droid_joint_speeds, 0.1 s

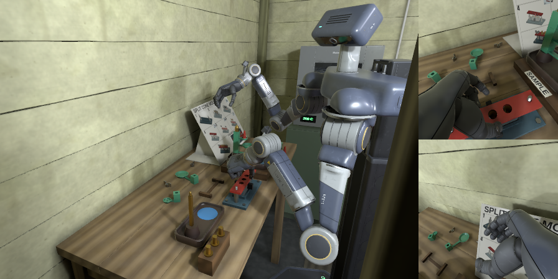R joints 68 62 -31 100 88 -97 36, 456 -302 281, 6 70 -71, 100 -9 0, 44, tips 15 17 124, 21 76 126, 4 77 126, -12 77 122, -27 79 109. L joints 55 28 -78 131 39 -86 39, 356 25 81, -15 -45 -88, -95 30 1, 35, tips 15 -12 124, 15 -82 125, 6 -43 70, -10 -40 61, -22 -40 55. Torso joints 546. Base. Camera 341 925 547, 14 -93 -34, -99 -15 -1

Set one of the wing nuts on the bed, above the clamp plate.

[0.00, 0.00, 0.00, 0.00, 0.00, 0.00, 0.00, 0.54, 0.000, 0.000, 0.000, 0.000, 0.000, 0.000, 0.000, 0.000, 0.000, 0.000, 0.000, 0.000, 0.000, 0.000, 0.000, -1.01, 0.57, 0.51, -0.53, 0.01, 0.12, 0.45, 0.72, 0.000, -0.059, 0.000, 0.000, 0.053, 0.001, 0.000, -0.001, 0.012, 0.000, 0.001, 0.009, 0.006, 0.008, 0.014, -0.001, 0.000, 0.000, 0.00]
